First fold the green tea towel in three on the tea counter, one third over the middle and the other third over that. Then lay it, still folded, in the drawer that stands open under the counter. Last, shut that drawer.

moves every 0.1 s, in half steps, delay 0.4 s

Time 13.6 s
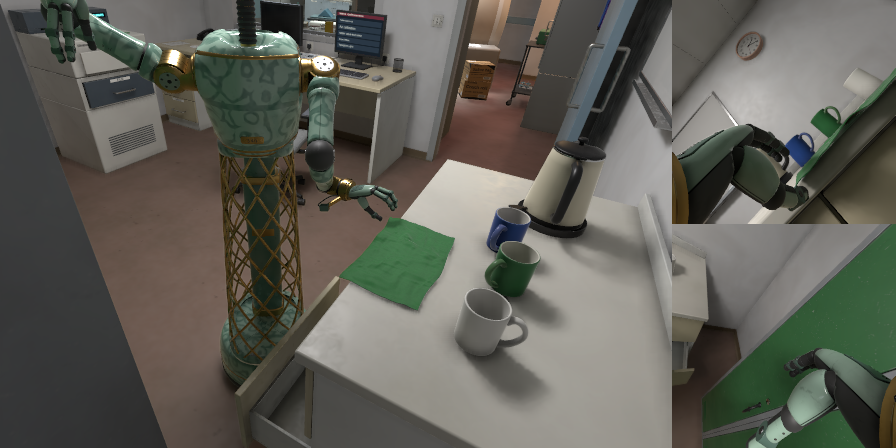C534 R391536427500600500512500401081t513490603i518589604m503590605e357528478 L541638471573556460451583527040t513485604i518434605m504431605e495593462

hold
hold
hold
L502502503
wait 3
L513502494
L523504488
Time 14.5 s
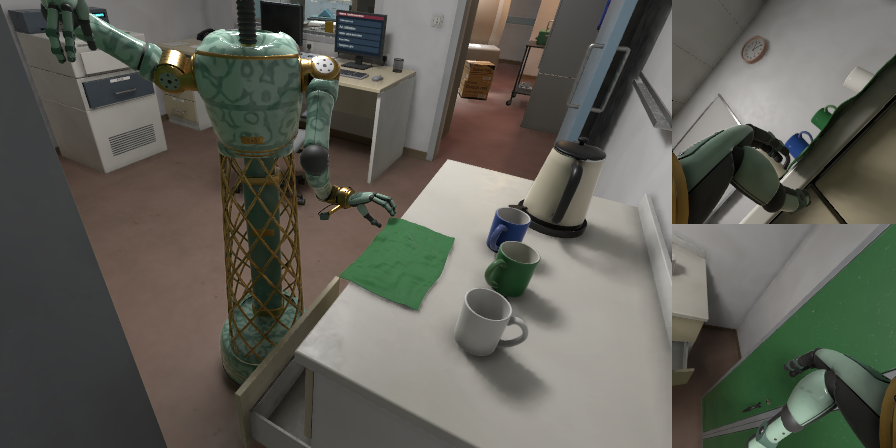C534 R391536427500600500512500401081t513490603i518589604m503590605e357528478 L541641471575553460453585525048t513491604i518430605m504430605e492597465

L531504485
L532500484t500499500
L523492488t500494500i500503500m500501500
L511486495t500497500m500503500
L503484501t500496500m500502500
L499484503t500490499i500506499m500504500
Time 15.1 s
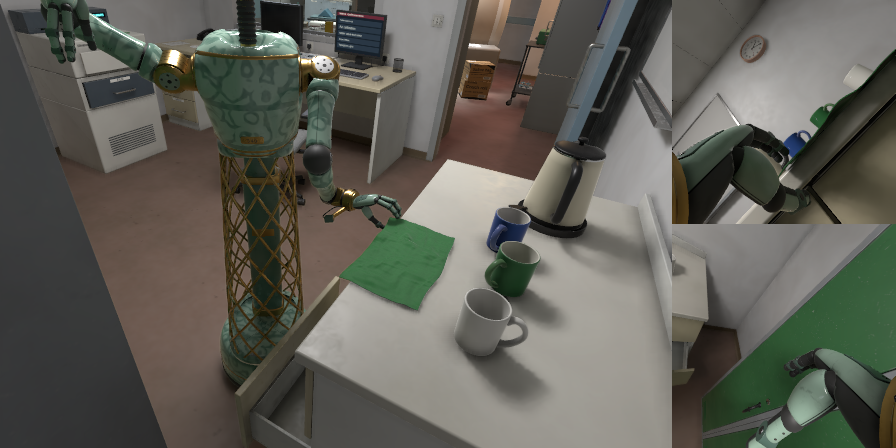C534 R391536427500600500512500401081t513490603i518589604m503590605e357528478 L546642468575553460453585525048t513491604i518430605m504430605e495597465

L498488504t500496500i500505500m500504500
L498494504t500497500i500505500m500505500
L496500505t500498500i500504500m500504500
L497504507i500505500m500508500
L499504506t500497500i500505500m500504500
